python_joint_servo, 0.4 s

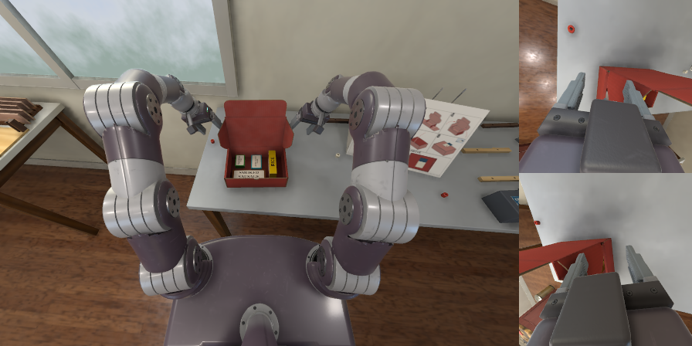R joints 6 24 22 75 27 50 -23, 566 -164 195, 23 32 -92, 6 -95 -31, 72. L joints 9 29 12 81 27 50 -26, 566 193 196, 24 -31 -92, -5 -95 31, 72. Torso joints 705. Base. Head 0 57. Camera 16 0 718, 54 0 -84, 0 -100 0
right.servo_j([0.104, 0.412, 0.380, 1.312, 0.463, 0.874, -0.400])
right.gripper.move(0.072)
left.servo_j([0.165, 0.498, 0.208, 1.418, 0.474, 0.872, -0.462])
left.gripper.move(0.072)
torso.move(0.705)
base.move(0.000, 0.000, 0.000)
head.move(0.001, 0.995)

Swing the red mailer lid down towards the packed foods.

right.servo_j([0.065, 0.422, 0.369, 1.303, 0.435, 0.881, -0.337])
left.servo_j([0.133, 0.483, 0.215, 1.435, 0.477, 0.842, -0.440])
